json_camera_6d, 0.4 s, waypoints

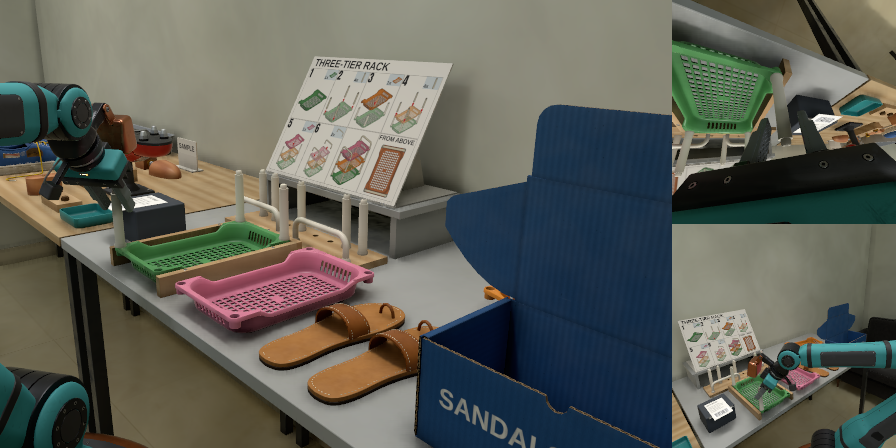R -394 -38 1116, 13 59 80, -97 -8 21, 38. Base. Camera 1195, 1 -96 -29
{"arm": {"position": [-0.394, -0.038, 1.116], "rotation": [-0.187, 0.804, -0.565, -0.974, -0.077, 0.213], "gripper": 0.038}, "base": [0.000, 0.000, 0.000]}

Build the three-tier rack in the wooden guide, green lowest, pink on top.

{"arm": {"position": [-0.384, -0.069, 1.125], "rotation": [-0.187, 0.801, -0.569, -0.974, -0.075, 0.214], "gripper": 0.038}, "base": [0.000, 0.000, 0.000]}
